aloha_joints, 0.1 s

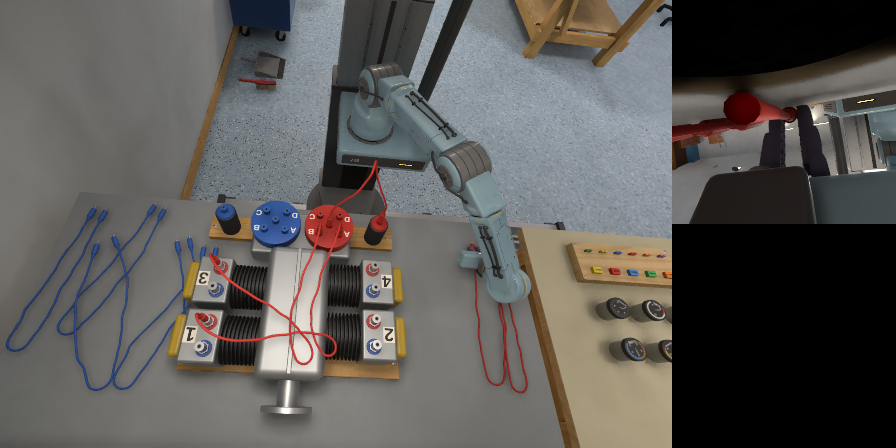R joints -23 73 15 59 -25 113 -6, 494 335 15, -77 2 -64, -3 -100 0, 12. Torso joints 576. Base. Camera 901 -174 883, -47 7 -88, -4 99 10
[-0.405, 1.266, 0.259, 1.023, -0.439, 1.975, -0.109, 0.17, 0.576, 0.000, 0.000, 0.000]

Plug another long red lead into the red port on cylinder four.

[-0.398, 1.191, 0.259, 1.066, -0.442, 1.996, -0.105, 0.00, 0.576, 0.000, 0.000, 0.000]
